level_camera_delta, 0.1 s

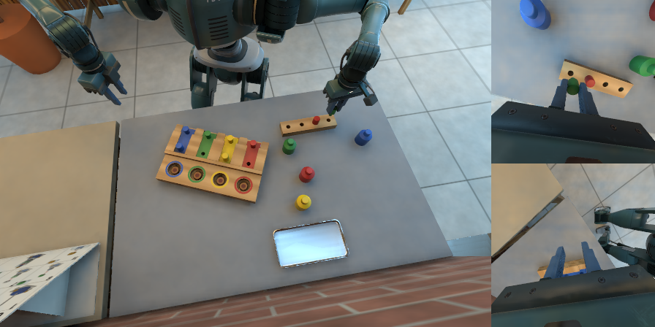R -410 556 467, 0 100 0, 25 0 97, 32. L 278 630 461, -1 100 -1, -96 -1 -27, 22. Base. Camera 728, -3 92 39, 100 3 0

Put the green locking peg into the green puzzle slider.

R500501500 L462479488501500500492 B500500500
